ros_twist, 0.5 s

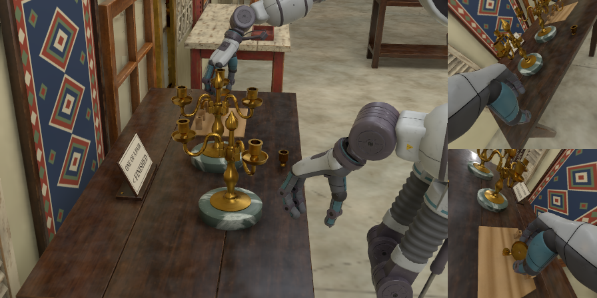R 620 -388 120, 5 2 -100, 55 84 4, 52, tips 22 19 153, 30 93 155, 5 90 155. L 312 407 136, -2 0 -100, -88 47 1, 50, tips 21 -23 153, 30 -93 154, 6 -93 154. Camera 371 1400 741, 12 -90 -43, -99 -14 1

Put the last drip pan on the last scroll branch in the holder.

right_twist: {linear: {x: -0.041, y: 0.028, z: -0.022}, angular: {x: 0.00, y: -0.02, z: 0.00}}
right_gripper: {position: 0.037}
right_thumb: {thumb_x: 0.000, thumb_y: 0.000, thumb_z: 0.000}
right_index: {index_x: 0.000, index_y: 0.000, index_z: 0.000}
right_middle: {middle_x: 0.000, middle_y: 0.000, middle_z: 0.000}
left_twist: {linear: {x: 0.000, y: 0.000, z: 0.000}, angular: {x: 0.00, y: 0.00, z: 0.00}}
left_gripper: {position: 0.050}
left_thumb: {thumb_x: 0.000, thumb_y: 0.000, thumb_z: 0.000}
left_index: {index_x: 0.000, index_y: 0.000, index_z: 0.000}
left_middle: {middle_x: 0.000, middle_y: 0.000, middle_z: 0.000}
